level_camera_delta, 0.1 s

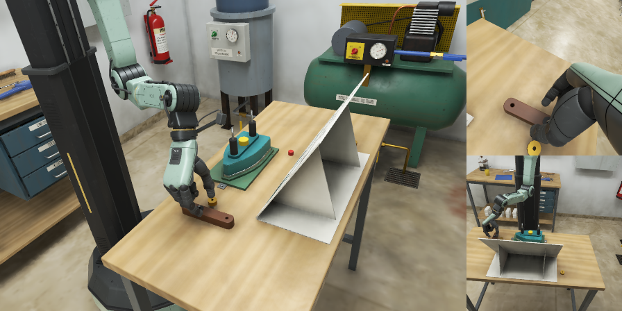R -113 556 665, 32 95 6, -47 21 -86, 25, tips 19 25 149, 20 86 150, 8 52 90, -14 49 79. Base. Camera 1433, -4 54 84, 100 7 0

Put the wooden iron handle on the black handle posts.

R501509500499500499500t500500500i500500500m500500500r500500500 B500500500
